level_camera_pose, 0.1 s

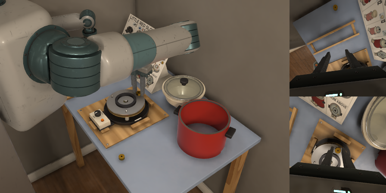R -46 867 1083, 0 100 0, 84 0 -54, 34. L -272 812 1224, 0 100 0, 95 0 32, 64. Base. Camera 961, -1 64 77, 100 2 0
R488717521500600500584500446034 L432703556500600500595500532064 B500500500

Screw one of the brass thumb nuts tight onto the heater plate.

R488717521500600500548500412022
